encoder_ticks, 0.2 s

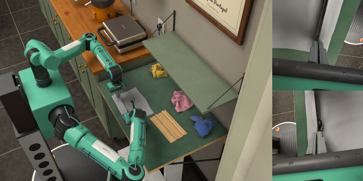R joints 64 62 -78 125 99 -49 -38, 451 -131 41, 0 71 -71, 100 -1 -1, 2. L joints 81 27 -88 116 82 -91 -2, 460 46 38, -1 0 -100, -100 2 1, 2. Torso joints 540. Base. Camera 25 -1251 1504, 28 63 -72, 89 -45 -5
2773,2754,1158,3467,3178,1493,1619,2,2966,2360,1045,3373,2977,1008,2022,2,540,0,0,2048

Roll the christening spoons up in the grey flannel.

2770,2745,1159,3447,3182,1491,1605,0,2962,2359,1042,3357,2970,1013,2008,0,540,0,0,2048
